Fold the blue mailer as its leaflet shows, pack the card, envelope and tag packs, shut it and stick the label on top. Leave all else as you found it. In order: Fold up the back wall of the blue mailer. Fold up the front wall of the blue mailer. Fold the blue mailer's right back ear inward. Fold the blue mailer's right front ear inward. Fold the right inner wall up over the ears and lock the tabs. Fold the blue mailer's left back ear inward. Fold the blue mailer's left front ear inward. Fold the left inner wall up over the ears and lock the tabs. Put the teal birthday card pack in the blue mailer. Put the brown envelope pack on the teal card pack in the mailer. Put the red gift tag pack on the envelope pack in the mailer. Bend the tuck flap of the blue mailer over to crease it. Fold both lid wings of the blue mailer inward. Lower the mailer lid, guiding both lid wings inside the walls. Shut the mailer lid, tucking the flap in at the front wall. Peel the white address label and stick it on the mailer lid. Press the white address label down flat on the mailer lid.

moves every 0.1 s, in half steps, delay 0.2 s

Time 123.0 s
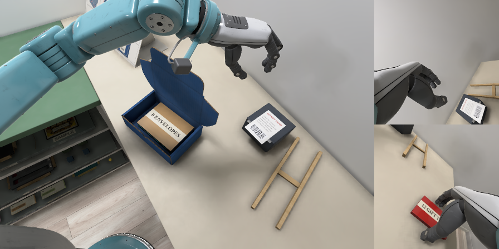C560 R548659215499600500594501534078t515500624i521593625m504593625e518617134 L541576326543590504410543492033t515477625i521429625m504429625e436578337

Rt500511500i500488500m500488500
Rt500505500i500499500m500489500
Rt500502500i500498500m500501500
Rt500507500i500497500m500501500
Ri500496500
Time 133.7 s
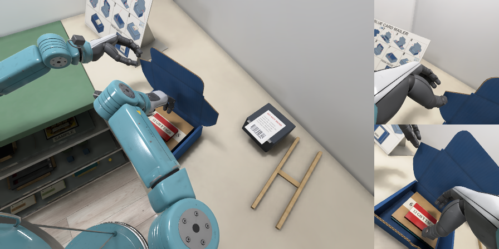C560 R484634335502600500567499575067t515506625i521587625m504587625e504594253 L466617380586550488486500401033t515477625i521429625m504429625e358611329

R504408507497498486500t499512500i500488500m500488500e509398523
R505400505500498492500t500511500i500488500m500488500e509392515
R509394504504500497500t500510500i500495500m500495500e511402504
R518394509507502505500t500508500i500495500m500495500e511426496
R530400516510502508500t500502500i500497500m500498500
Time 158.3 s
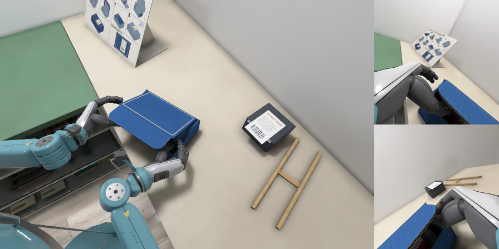C560 R500641314520536591598500479000t513537624i519552626m505551624e500631214 L453636340587539532535499406073t515497624i521410626m504409625e349631301

L442496546e436452527
L447494543500502500500e440448526
L480480524497516505500
Rt506520493 L520464508496532509500
L549454500491544514500
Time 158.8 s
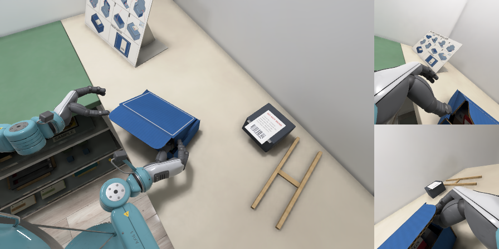C560 R500641314520536591598500479000t513537624i519552626m505551624e500631214 L440633349588540526529499404073t515497624i521410626m504409625e334618308

L563456500487550519500
L572464504482552520500
L579476509476550523500
L586488513474550524500
L595500516472550524500
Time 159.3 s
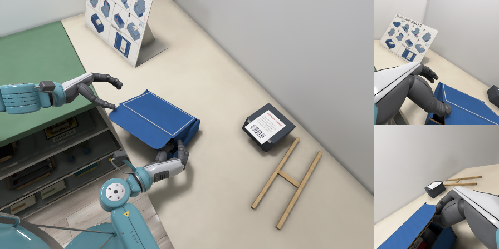C560 R500641314520536591598500479000t513537624i519552626m505551624e500631214 L456624348582554482488486402073t515497624i521410626m504409625e341603327

L602514518472548524500
L604524518472546524500
L599532515478540523500
L590536513484534520500
L582538510489530516500
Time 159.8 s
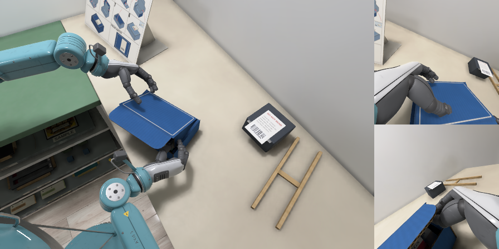C560 R500641314520536591598500479000t513537624i519552626m505551624e500631214 L478626351557558442457460419073t515497624i521410626m504409625e366598337

L571536506495526513500
Rt507520493 L560534506500520512500
L546528505504516509500
L523516504
hold
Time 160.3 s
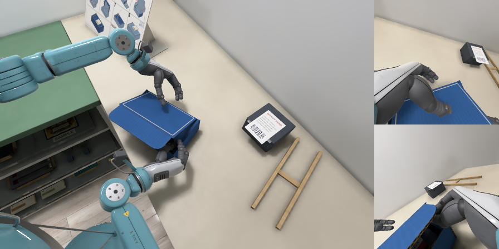C560 R500641314520536591598500479000t514537625i519552626m505551624e500631214 L497636352531560426444448435073t515497624i521410626m504409625e407591331

hold
L500504502500498502500
hold
L500500502
L496502501500498500500
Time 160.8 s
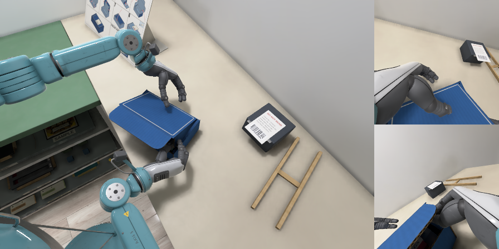C560 R500641314520536591598500479000t514537625i519552626m505551624e500631214 L498637352530561427445448435073t515497624i521410626m504409625e409590331

L485510499498490500500
L476516493495484503500
L471516489495486503500
L479512486495490503500
L488506492
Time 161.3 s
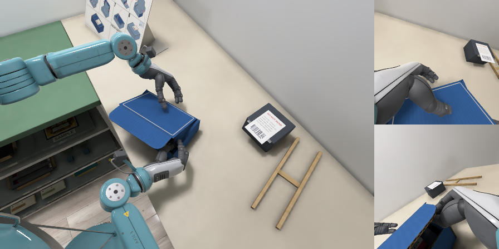C560 R500641314520536591598500479000t514537625i519552626m505551624e500631214 L494638351535560428451446432073t515497624i521410626m504409625e403594333

hold
hold
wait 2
L502502502
hold
hold
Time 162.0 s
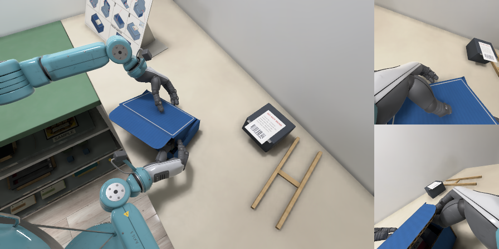C560 R500641314520536591598500479000t514537625i519552626m505551624e500631214 L492639350536559428453445431073t515497624i521410626m504409625e398596334

hold
R500500500500500500500t507521492
hold
hold
hold
hold
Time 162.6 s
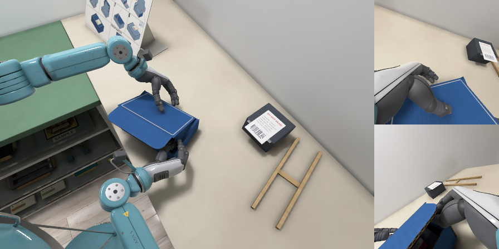C560 R500640314520536591598500478000t514538624i519552626m504551624e500631214 L492640350536559428453445431073t515497624i521410626m504409625e398596334

Rt504510497i501493497m500499499
Rt500499500i500499500m500499500
Ri499501500m500501500
Rt500499500i499501500m500502500
R500502502t500499500i499502500m500503500
Rt500498500i500503500m500503500
Rt501493499i500514500m500510500
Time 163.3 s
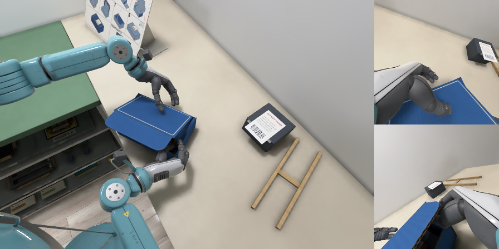C560 R500640314520536591598500479003t514536625i519554626m504553624e500631214 L492639350536559428453445431073t515497624i521410626m504409625e398596334

Rt501495500i501509499m500512501
Rt501497500i502505499m500511501
Rm500504501
R494494489498496500500i501499500m500499500
R480484471498488500500m500497500
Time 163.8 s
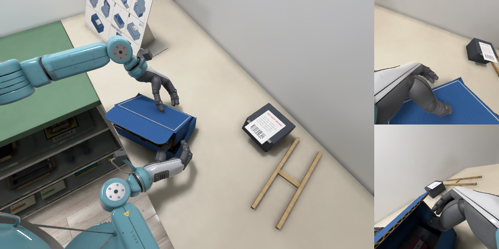C560 R500641314520536591598500479019t515531624i520563625m504566625e500631214 L492639350536559428453444431073t515497624i521410626m504409625e398596334

R471476457498482500500
R470470451500482500500e528494456
R479474447500486500500e528492456
R492482440e524494448
R498492447498496492500e518494456
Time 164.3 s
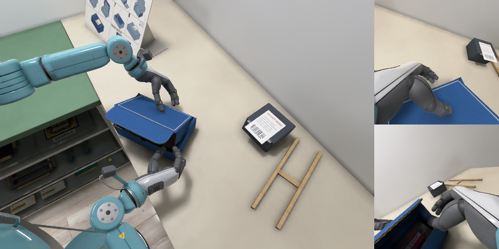C560 R494635305509537592600500490017t515531624i521563625m504563625e504631206 L492639350536559428453444431073t515497624i521410626m504409625e398596334

R498496470492494479500e514492477
R494496489487492468500e512492498
R487496496487490458500e510494508
R480498500489490453500e505498513
R473498505488490449500e500500518
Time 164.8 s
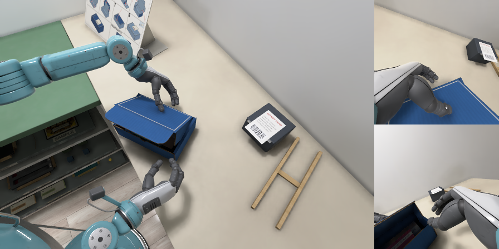C560 R492633296510542590598482497017t515531624i521563625m504563625e508629198 L492639350536559428453444431073t516498624i521410626m504409625e398596334

R465498511487490447500e493500526 Lt499499500
R460498514487492447500e490500531
R457496519487492447500e487502537
R454496524487494447500e486502542
R453492528485494448500 Lt498499500
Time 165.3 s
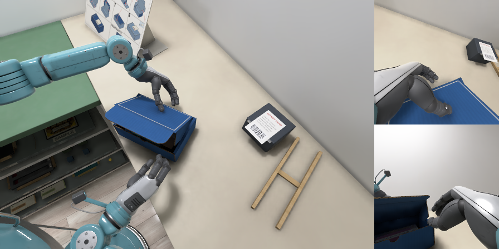C560 R484633298523544587579440510017t515531624i521563625m504563625e508628204 L492639350536559428453444431073t516497624i521410626m504409625e398596334

R449486533482496451500
R448480535476498454500
R451474538473498456500e479492557
R457470539470498463500e483486558
R466466535470500471500e482484553 Lt498498499
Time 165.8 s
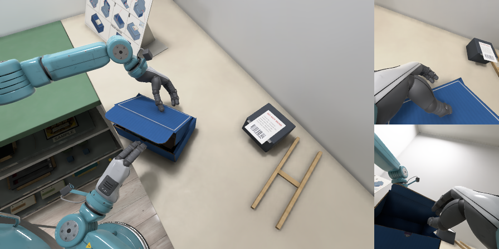C560 R470628307542544579541413527017t515531624i521563625m504563625e501628220 L492639350536559428453444431073t515497624i521410626m504409625e398596334

R476472525476500482500
R490486512
Lt498499500
R502500500500500500500i501501500
hold
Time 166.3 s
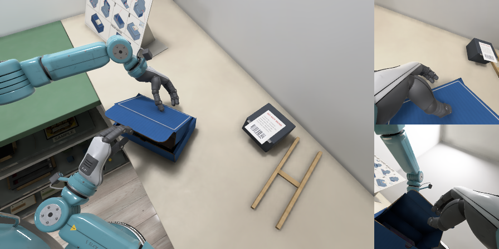C560 R466623312548550572528413541017t515531624i521562625m504563625e498626228 L492639350536559428454444431073t515497624i521410626m504409625e398596334

hold
Ri500501501 L502502502t498499501 B499500500
L505502507 B496499500
Ri500501501 L507502513 B493498500
L509500516 B490498500
Ri500500499 L510500518t498498500 B489498500
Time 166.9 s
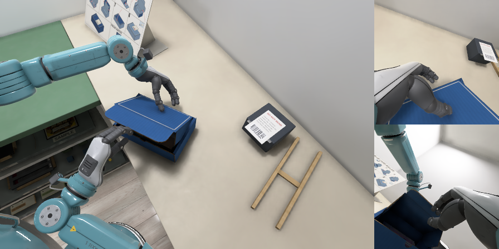C560 R465623311549550572528413541017t515531624i521563626m504563625e497626227 L492640350536559428454444431074t515498624i521410626m504409625e399595333

L509500516t498498500 B491498500
L506502511t498498500 B494499500
R500502502 L505502505
hold
hold
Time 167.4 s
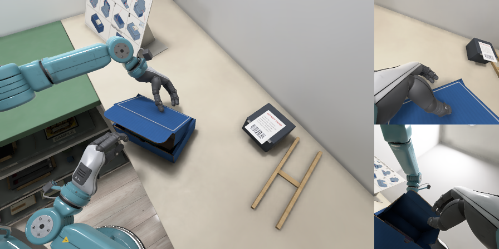C560 R463623307549550572528413541017t515531624i521563625m504563625e495626223 L492639350536559428453444431073t514497625i521410626m504409625e403593327

hold
L500500500t500499500
hold
hold
R516486501491494506500t500503500i500499500m500498500
R531472502482488512500t500505500i500496500m500496500
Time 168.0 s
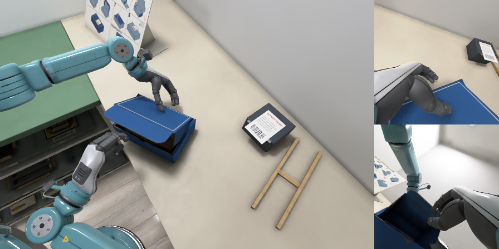C560 R463623307549550572528413541017t515531624i521563625m504563625e495626223 L492640350536559428453444431072t514496625i521410626m504409625e403593327

R539466502476484515500t500505500m500496500 Lt500500499
R535468503478484513500t500505500i500496500m500496500
R524482505487490507500i500496500m500497500
R512500510t500504499i500498500m500499500
R507510513502500500500t501511496i499494498m500497499 Lt500501500
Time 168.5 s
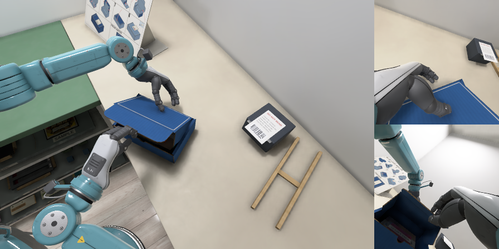C560 R470617307535565567530424558007t515536625i521558625m504558625e505621220 L492639350536559428453444431072t515496624i521410626m504409625e403593327

R507510513t500501500i499500500m499500500
R506512511t501505498i500497499m500498499e504494501 Lt500501501
R509514513502500500500e504494501
R509518515507500496500t501508497i500496499m500499500
R507526513513500493500t501505499i500498500
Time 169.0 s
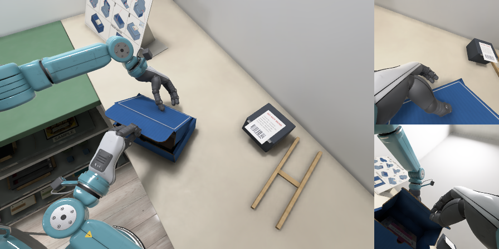C560 R472619310535564568530423557000t515543623i521553624m504553623e506620220 L492639350537559428453445431071t517495625i521410626m504409625e403592327

R507530513516500491500t500499501i500503501m500503502 Lt496504500
R509530513516500491500t500495502i500504502m500504503 Lt494505499
R506520511511500494500m500505503 Lt493506499
Ri500505502 Lt492506499
Ri501506502m499506503 Lm500503501
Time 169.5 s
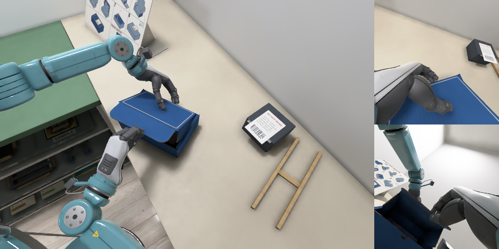C560 R473625313538554575525416548000t515540624i521552624m504552623e506622218 L492639351537559428454444431071t519495625i521410626m504407625e403592327

Ri501507503m499507504 Lt491506499m500504501
R505504505i501508503m499508504 Lt490506499
R505516507502502500500i501509503m500509504 Lt493503499m500502500
R506528509504504497500 Lt496496500i500503500
R507534513505504497500i501509502m500509504 Lt497494500i500504500m500503500
R510530518507502496500i501509502 Lt497495500
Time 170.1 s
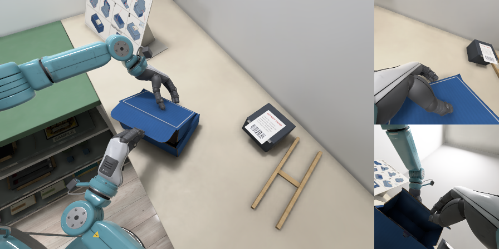C560 R473627313539552576524415546001t515538625i521553625m504554624e505622217 L492638351537559428454445431074t518496625i521410626m504405625e403592327

R515528524509500494500
R518524527507500495500m499509504e499496515
R518520531i501509503 Lt495499500i499501500
R519512535496500503500i501510503 Lt494501500m499507500
R520504537489498508500m499511505 Lt493502500i500498500
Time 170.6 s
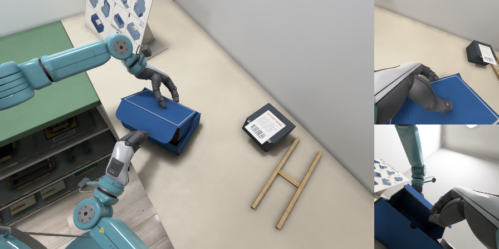C560 R475634316542546578521411541001t515538625i521554624m504554624e502624218 L492638351537558428453445431070t522492625i521412626m505401625e403592327

R519498535485498509500i501512503 Lt493502500m499506500
R513504522489500506500i500498500m500507503 Lt496502500i500496500
Ri499497499m500505502
Ri499497499m500504501 Lt496503500i500495500m499504500
Ri500497499m500503501
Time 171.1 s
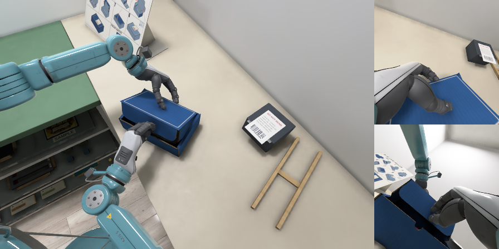C560 R478635322539554574526416548007t515538625i522560627m504560627e503622221 L493638351537559428453445431070t519494625i521415626m505403625e403592327

Rm500502501
hold
Rm500502501 L499510496500500502500
R503508505m500502501 L500512500506490499500
R504516507504500497500m500502501 L502514500513480493500
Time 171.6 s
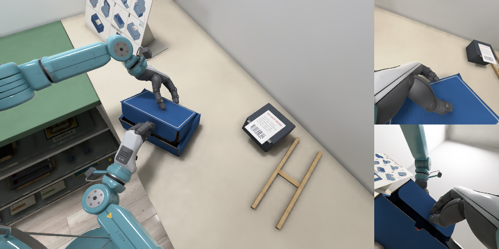C560 R478635322539554574526416548004t515538625i521556626m504558626e503622221 L493638351538559429453446430071t518495625i521415626m505404625e402592327

R501520506505500497500 L499516496516484491500
R498518502507500496500 L496516493518494490500
R498512498505500497500 L496514491520500490500t498497500i500499500
R497510496 L496516489520500490500t497492500i500503500m500504500
R497508495496500501500i500502501 L497520486522500489500t495489500i500505500m500504500
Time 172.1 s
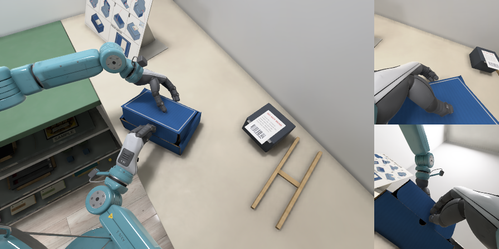C560 R478639323541550576524413544003t515538625i521555625m504557626e501624221 L493639351549565442456461419075t521498625i521410626m504406625e391598329

R496506493493500504500m500502501 L498524488524500489500t493488500i500506500m500504500
R496500491489500506500 L496528489525500491500t491489500i500503500
R496494493484500509500i500499500m500500499e510492500 L494532491525500491500t488491501m500503500
R503490504473500516500i500499499m500499499e514484509 L495534493523500493500t486495501i500497500
R509488515462500522500m500498499e516478521 L495534495520500496500t486500501i500494500m500499500
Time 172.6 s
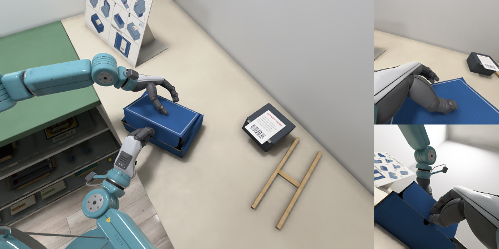C560 R477640320539558572527418551005t515538625i521557626m504559626e502624219 L493640349557568453453480414069t532497623i521416626m504411625e384602329

R512488520456500525500m500498500e514474530 Lt483501501
R513488524454500524500e509468537 L501534494509500502500
R516492527454500524500i500503502e506464542 L501532494t478502501
R518498531454500525500i500503502m500506503e503462546 Lt475504501
R521510535454500525500i500503501m500508504e497462547 Lt472507501
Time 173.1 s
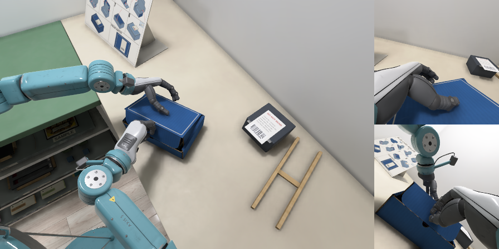C560 R478637322526584548540446574000t515538625i521554625m504550623e504618225 L492640350560568457453487413069t537493623i521410626m504410625e382603329

R524522538456500523500i500505501m499512505 Lt469510500
R523534532463500520500m499516507 Lt466514499
R523546524471502516500i500507501m499520508 Lt464518498m499509500
R524552518478502511500i500506501m499524509 Lt463523498m499513501
R523554512483502507500m499526509 Lt464528497m499513500
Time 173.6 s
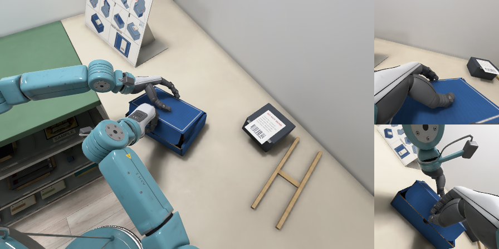C560 R479637327508598517546481587000t515536625i521554625m505543620e503609237 L493639350561567459454488412063t534482623i521410626m504399625e382603329

R522550510i501503501m499528508 Lt464534495m499511500
Ri501499500m499527507 Lt462538493
R524542509487502507500i500497500m499525506 Lt461541491m498507500
R524540509m499525505 Lt460542489
Ri500498500m498526505 Lt460543488
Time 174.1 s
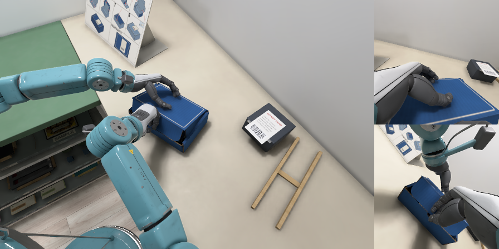C560 R479639328507599514546485587003t515537625i521558626m505552625e502609238 L493637351563567460454490412054t530480625i521410626m505411625e382603329

R522538510m498526505 L494556481t460541488m498504500
R517528505489502506500m498527505 L495548485502506510500t460539488m498502499
R511518502493500504500m498527505 L496538489504504507500t460537488
R504506499496500503500 L494530491504504507500t461534489m499500500
R502496498502502500500 L493524493503504505500t461530489m501497501
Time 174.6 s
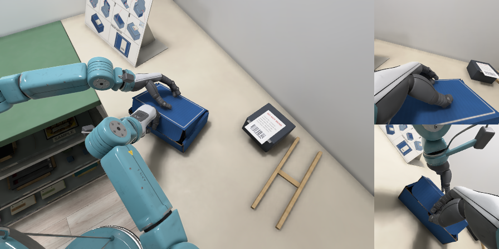C560 R478639327507599514546484587003t515538625i521556626m504555625e502609238 L494636352563566459455489411056t528482625i521410626m503414625e382603329

R504498499516506491500 L491526496t464525490m501496501
R512504500533510479500e504520477 L491530494t467519490m501496500
R514512499542512473500m499518504e500526471 Lt474515492
R514514499544514473500m499516504e493530473 Lt477513493
R512516500544514473500m499514504e485532475 Lt475513492
